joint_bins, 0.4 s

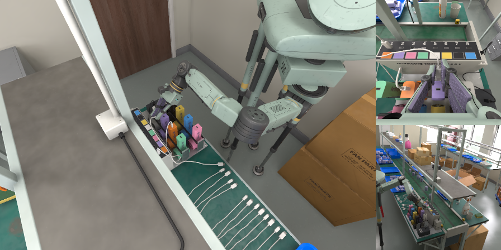R joints 43 109 91 105 116 91 -99, 282 -615 209, 46 -54 -71, -76 -65 0, 11. Torso joints 621. Base. Camera 831 -431 928, -57 -4 -82, -8 100 0

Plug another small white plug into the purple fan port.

128 129 127 136 127 132 121 0 128 128 128 128
